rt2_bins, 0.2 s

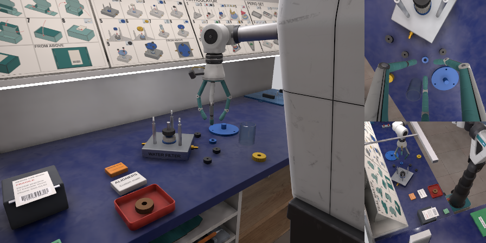R 568 -337 99, 0 0 -100, 66 -75 0, 54, tips 0 -34 200, 29 16 199, -29 17 200. Base. Camera -56 272 408, 75 -56 -35, -60 -80 -2

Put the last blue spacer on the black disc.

0 128 128 109 129 128 130 177 128 128 128 128 128 128 128 128 128 128 128 128
